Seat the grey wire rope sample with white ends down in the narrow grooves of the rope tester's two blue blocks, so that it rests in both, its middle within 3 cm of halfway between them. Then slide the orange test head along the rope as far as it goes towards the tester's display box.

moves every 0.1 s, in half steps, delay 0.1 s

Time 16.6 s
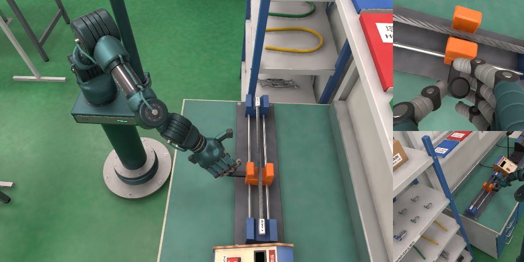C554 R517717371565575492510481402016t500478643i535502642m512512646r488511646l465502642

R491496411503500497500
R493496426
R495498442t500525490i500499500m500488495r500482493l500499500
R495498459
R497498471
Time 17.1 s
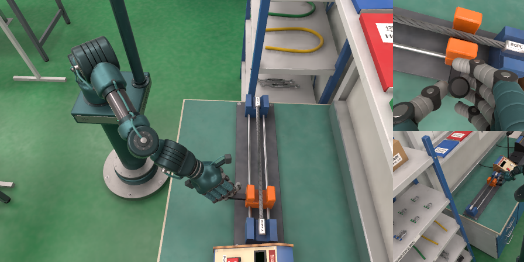C554 R515717348567574494511482402015t500478643i535501643m512511646r488512647l465501643

R498498479
R497498482m500487495r500481492
R498498488
R500498494
R499498496499500498500
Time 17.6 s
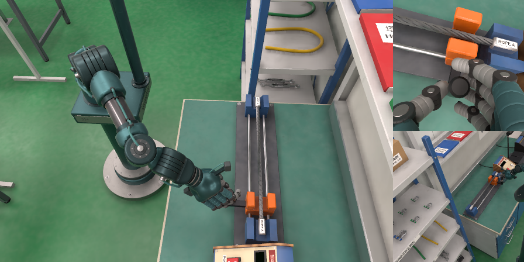C554 R515717343567574494511482402015t500478644i535500642m512511647r488512647l465500642

hold
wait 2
R499496496t500513496m500493497r500490497
Rt500501500m500499500r500499500
R497496497t500499500i500501500m500501500r500501500l500501500
R497494497
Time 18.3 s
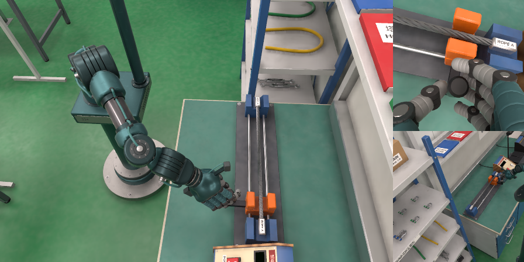C554 R514716343567574494511482402018t500476645i535500642m512512647r488512647l465500642

R491490499t500501499i500502500m500501499r500501499l500502500
R486482501t500501499i500502500m500501499r500502499l500502500
R475472503t500497499i500506501m500505500r500505500l500506501
R467460504t500492499i500516502m500512499r500512500l500516502
R457446504t500489500i500517503m500514498r500515500l500517503
